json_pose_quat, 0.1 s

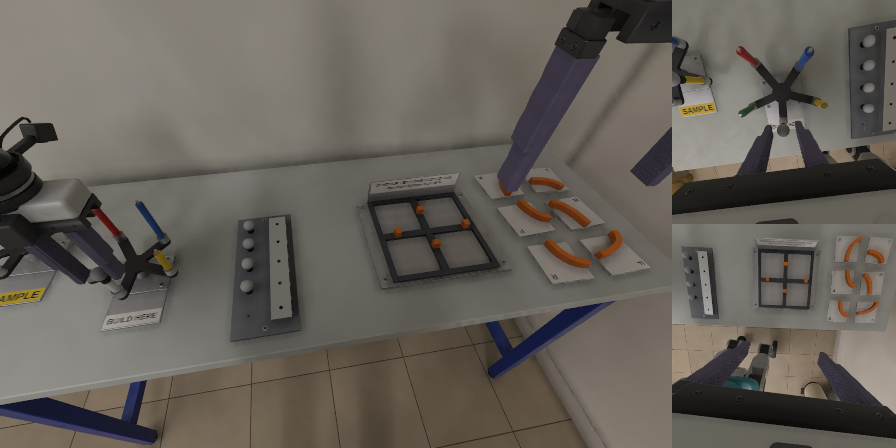R 360 -254 334, 0 0 -100, 0 -100 0, 128. L 420 353 116, 1 0 -100, 10 -100 0, 42. Base. Camera 148 -5 515, 66 -4 -75, -6 -100 0
{"right": {"position": [0.360, -0.254, 0.334], "rotation": [0.000, -1.000, 0.001, 0.000], "gripper": 0.128}, "left": {"position": [0.420, 0.353, 0.116], "rotation": [0.001, -0.999, -0.049, -0.003], "gripper": 0.042}, "base": [0.000, 0.000, 0.000]}

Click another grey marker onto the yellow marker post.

{"left": {"position": [0.419, 0.354, 0.121], "rotation": [0.001, -0.999, -0.049, -0.001]}}
